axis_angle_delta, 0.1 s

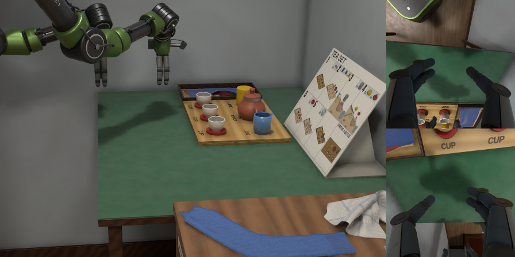R 707 -155 132, 3 4 -100, -67 -74 -5, 59, tips 0 -39 146, 12 38 146, -12 37 147. L 553 -18 132, 4 3 -100, 67 74 5, 60, tips 0 39 146, 12 -38 147, -12 -38 147. Base. Camera -867 -1579 763, 72 59 -36, 64 -77 2

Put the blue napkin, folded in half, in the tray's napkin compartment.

right position: 0.0 -0.1 0.0; rotation: 0.61 0.79 0.03 0.1; gripper: 6.0; thumb: 0.0 0.0 0.0; index: 0.0 0.0 0.0; middle: 0.0 0.0 0.0
left position: 0.0 -0.1 0.0; rotation: 0.97 -0.20 -0.11 0.1; gripper: 6.0; thumb: 0.0 0.0 0.0; index: 0.0 0.0 0.0; middle: 0.0 0.0 0.0
base: 0.1 0.0 0.0
